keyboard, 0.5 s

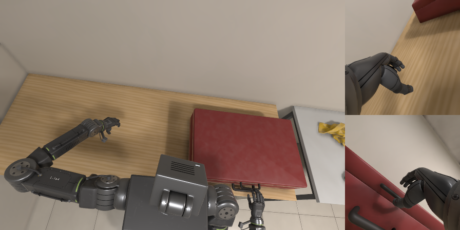R 559 1032 59, 7 47 88, 4 -88 47, 42, tips 13 12 104, 18 66 105, 3 67 105, -11 67 102, -23 68 92. L -224 1007 397, 0 100 0, -63 0 -78, 50, tips 12 -8 105, 18 -70 105, 3 -70 105, -11 -71 102, -23 -73 92. Base. Camera 1965, 11 89 45, 99 -12 0

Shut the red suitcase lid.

R> a3 r38 s33 z8 thumb 0 -2 0 index 0 1 0 middle 0 2 0 ring 0 2 0 little 0 3 0 L> x1
